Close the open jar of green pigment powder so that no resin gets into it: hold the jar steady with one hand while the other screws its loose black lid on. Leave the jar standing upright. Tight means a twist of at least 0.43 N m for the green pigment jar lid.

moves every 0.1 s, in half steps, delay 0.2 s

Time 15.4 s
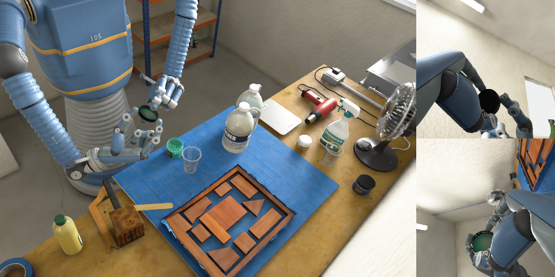C547 R470698451539430560592528474042t527528698i526620700m511572602r481569590e364652462 L473694458469515406461588527043t526472698i526377700m511430619r482435606e498627583

Lt502481497i503519497m500501495r500500495
Lt501480497i502519497m500501495r500500495
L499496504t501477497i502523497m500500495r500500495
Lm500500495r500499495
Lm500500495r500499496
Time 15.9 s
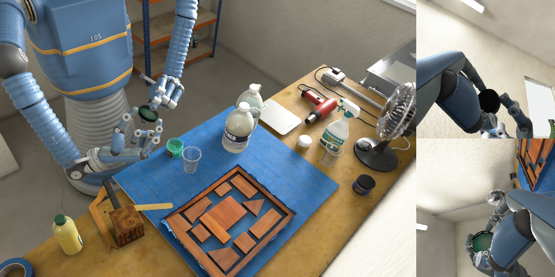C547 R470697451539430560592528474042t527528698i526620700m511572602r481569590e364652462 L473694458469515406461588527041t527471698i526378700m511431613r482435601e498627583

Lt502477496m500500495r500499496
Lm500500495r500499496
Rt500514498i502485498 Lm500500495r500499496
Rt500505500i501495500
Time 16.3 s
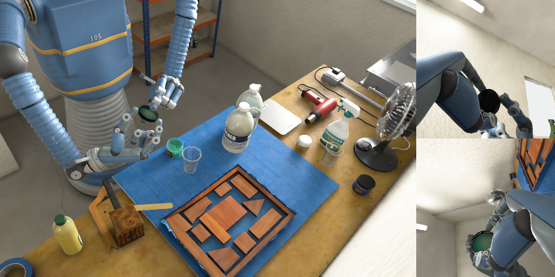C547 R470698451539430560592528474042t527528698i526620700m511572602r481569590e364652462 L473694458469515406461588527041t526471698i526378700m511430607r482434595e498627583

R499496502t500499500i500501500 Lm500498497r500498497
Rt500498500i500502500
R498496499t500497500i500503500
R496498492t500496500i500504500 L501496506
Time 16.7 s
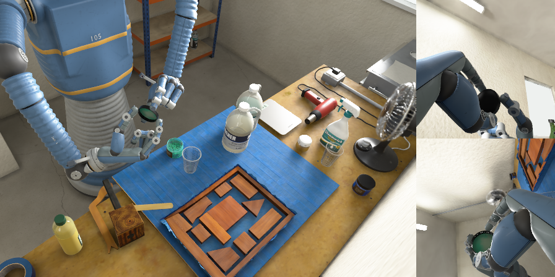C547 R470698451539430560592528474046t527525698i526622700m511572602r481569590e364652462 L473694458469515406461588527042t526471698i526378700m511429602r482432590e498627583

R492500481t500491500i500509500m500498508r500497507 L501496508
R487506470499502502500t500494500i500507500m500497512r500498508 L504494518
R485512464495504504500t500497500i500504500m500498512r500498508 L508494526502498501500
R486518472490508507500m500500509r500499509 L512496534505492506500
